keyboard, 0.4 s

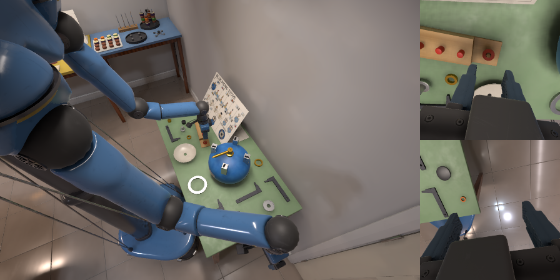R 145 718 91, 0 100 0, 40 0 -92, 94. L -72 936 736, 0 100 0, 26 0 -97, 41. Base. Camera 1046, -3 80 59, 100 4 0

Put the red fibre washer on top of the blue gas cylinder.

L> a4 f37 w5
